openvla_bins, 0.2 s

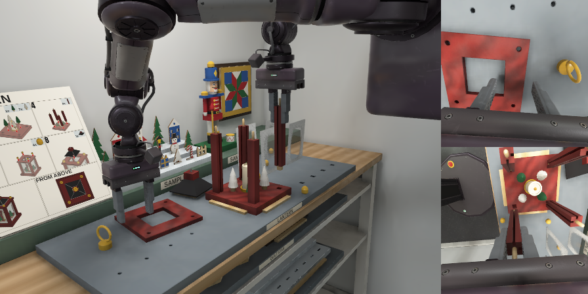R 147 -73 906, 4 96 27, -76 -14 64, 19. L -186 142 796, 3 97 26, -76 19 -62, 58. Base. Camera 391, -3 -97 -26

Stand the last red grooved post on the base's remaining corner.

128 144 132 128 128 128 1 128 128 128 128 128 128 134 128 128 128
